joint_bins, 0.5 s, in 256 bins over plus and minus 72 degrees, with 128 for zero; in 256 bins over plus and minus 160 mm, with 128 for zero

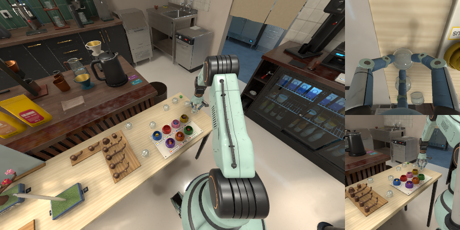R joints 33 53 81 6 41 -101, 473 -330 31, 0 0 -100, 45 90 0, 40, tips 0 -27 146, 26 15 146, -23 13 146. Torso joints 289. Base. Camera 35 169 754, 52 -34 -78, -54 -84 0

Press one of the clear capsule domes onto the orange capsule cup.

126 111 144 127 129 131 45 128 128 128 128 128 128 128 128 128 128 128 128 128
